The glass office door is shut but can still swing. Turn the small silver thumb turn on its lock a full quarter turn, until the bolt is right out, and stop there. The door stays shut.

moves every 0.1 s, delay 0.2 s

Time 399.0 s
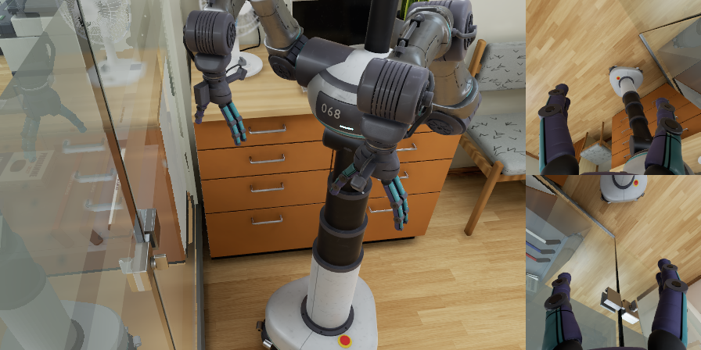C540 R479607407500600500579500439083t500450596i508549597m492549597e494558460 L534602354500600500421500561084t500550596i508451597m492451597e562562402

hold
L493504501499502505500t500496500i500504500m500504500
L483510502498506513500t500493500i500507500m500507500
L474516503496510520500t500490500i500510500m500510500
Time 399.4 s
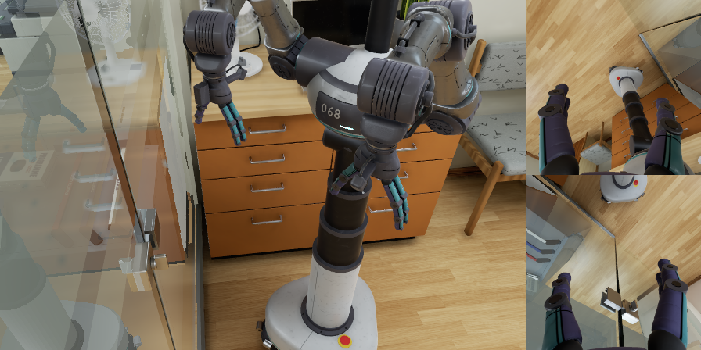C540 R479607407500600500579500439083t500450596i508549597m492549597e494558460 L532603354497600499421498562084t500549596i508451597m492451597e562562402

L467520504494513524500t500489500i500511500m500511500
L464522505492513527500t500490500i500511500m500511500
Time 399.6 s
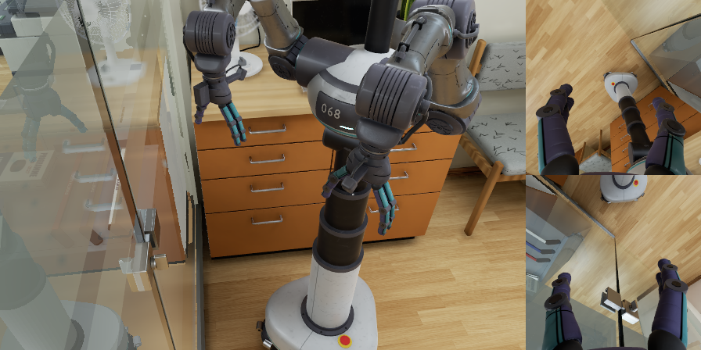C540 R479607407500600500579500439083t500450596i508549597m492549597e494558460 L527606354483598497427489567075t500544596i508457597m492457597e563561403

L463523505491513528500t500492500i500511500m500511500
L462524504490513528500i500510500m500510500
